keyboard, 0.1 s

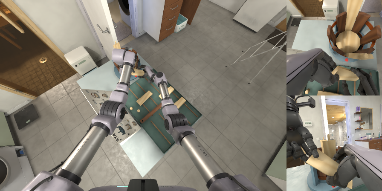R -33 714 478, -76 61 20, -6 -38 92, 43, tips 15 17 124, 23 75 125, 5 75 125, -12 43 56, -28 41 51. L -84 668 455, 65 76 2, 75 -63 -20, 9, tips 14 -34 124, 21 -59 125, 5 -59 125, -11 -40 62, -27 -38 56. Base. Head 0 69. Camera 856, 0 93 36, 100 0 0

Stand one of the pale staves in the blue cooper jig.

R> r2 x1 thumb 0 -4 0 index 0 3 0 middle 0 2 0 L> r1 x9 thumb 0 2 1 middle 0 0 1 little 0 0 -2
